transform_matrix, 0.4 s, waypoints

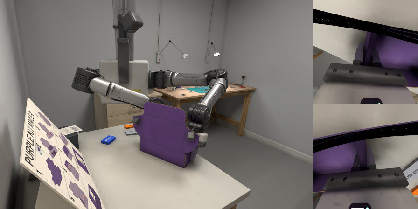R 462 138 24, 23 -18 -96, -62 -78 0, 9. L 592 303 27, 24 -18 -96, -61 -79 -1, 15. Base. Camera 1232 89 437, -95 10 -29, 9 99 4
right matrix: 0.751 -0.620 0.227 0.462 -0.594 -0.785 -0.179 0.138 0.289 -0.001 -0.957 0.024; gripper: 0.009
left matrix: 0.754 -0.612 0.239 0.592 -0.586 -0.791 -0.176 0.303 0.296 -0.008 -0.955 0.027; gripper: 0.015
base: 0.000 0.000 0.000

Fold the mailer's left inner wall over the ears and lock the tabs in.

right matrix: 0.702 -0.679 0.213 0.450 -0.651 -0.734 -0.194 0.096 0.288 -0.002 -0.958 0.023; gripper: 0.007
left matrix: 0.705 -0.673 0.224 0.593 -0.645 -0.740 -0.194 0.250 0.296 -0.008 -0.955 0.026; gripper: 0.008
